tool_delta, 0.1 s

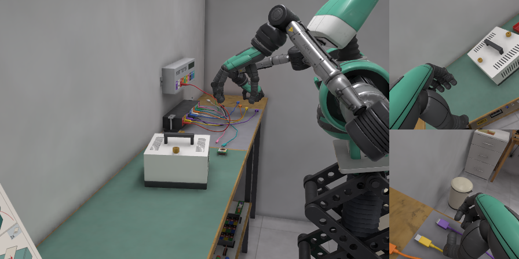R 301 476 1992, 5 89 45, 99 1 -12, 13, tips 17 27 106, 18 66 108, 7 43 74, -10 40 66, -21 39 60. L 110 231 996, 0 100 0, 97 0 -23, 61, tips 15 -9 125, 21 -85 126, 4 -85 125, -12 -86 122, -27 -87 110. Base. Camera 538, 0 30 95, 100 -1 0

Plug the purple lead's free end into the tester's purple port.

R504508526493501513501t500500500i500500500m500500500r500500500l500500500 L500500500500500500501t500500500i500501500m500500500r500500500l500500500
